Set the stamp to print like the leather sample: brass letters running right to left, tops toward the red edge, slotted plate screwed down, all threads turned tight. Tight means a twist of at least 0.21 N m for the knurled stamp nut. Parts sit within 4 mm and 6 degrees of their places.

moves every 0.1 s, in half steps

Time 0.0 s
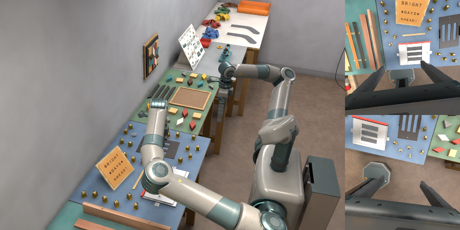C534 R571758629500600500526500597128e652709645 L487762550500600500525500597128e489715467

R502498498 L502498496
R502494498 L502496496
R502488496e496490502 L502488496e502492504
R502476496e496478502 L502476498e502480504
R502464496e498466502 L502464498e500466504
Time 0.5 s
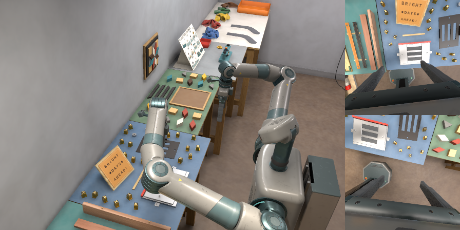C534 R571756629500600500526500597128e652707644 L487760550500600500525500597128e489714467

R502452496e496456502 L502452496e500456504
R502442498e496448502 L502442496e502448504
R502432498e496440500 L502432496e504442506
R502432498e496438498 L502432496e504442506
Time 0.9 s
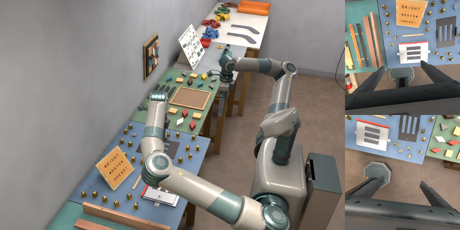C534 R571747629500600500526500597128e652699644 L488751549500600500525500597128e489705467

R502438496e496442500 L502438496e504446506
R502446496e496448502 L502448496e502450504
R502448496e496450502 L500448498e502450504
R502450496e496452502 L500450498e500452504
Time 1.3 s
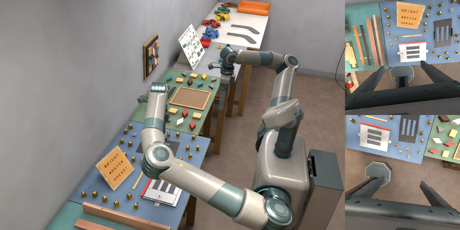C534 R571737629500600500526500597128e652689644 L488742549500600500525500597128e489696467

R502446496e496450502 L500446498e502450504
R502448496e496450502 L502448496e500452504
R502444496e496448502 L502446496e502450504
R502448496e496450502 L502448496e500452504
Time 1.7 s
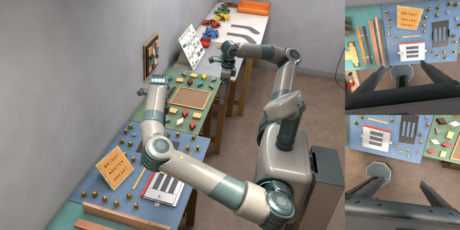C534 R571730629500600500526500597128e652680644 L487734550500600500525500597128e489687467

R500446498e496448502 L502446496e502450504
R500448498e496450502 L502448496e500450504
R502448498e496450502 L502448496e502450504
R502448496e498450502 L502448496e502452504
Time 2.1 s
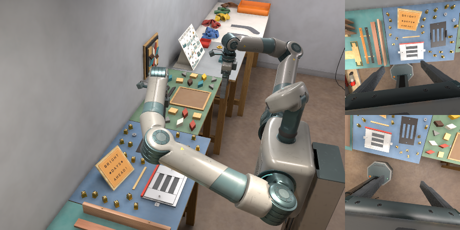C534 R571720629500600500526500597128e652672644 L487724549500600500525500597128e489678467

R502448496e498450502 L502448496e502452506
R502446496e496450502 L502446496e502450506
R502448496e496452502 L502450496e500452506
R502448496e496452502 L502448498e502452506
